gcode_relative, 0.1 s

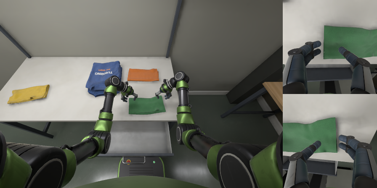R 574 -165 882, -1 10 -100, 12 -99 -10, 46, tips 0 -32 145, 12 31 146, -12 31 146. L 553 87 881, 1 -10 -99, 2 -99 10, 46, tips 0 32 146, 12 -31 147, -12 -31 146. Base. Head 0 57. Camera 103 0 1663, 54 0 -84, 0 -100 0

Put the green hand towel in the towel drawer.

T1 G91 G1 X-3.4 Y0.4 Z-7.5 A0.0 B0.0 C-0.2 S46.0
T2 G91 G1 X-5.4 Y-1.6 Z-7.5 A0.0 B0.0 C0.0 S46.0
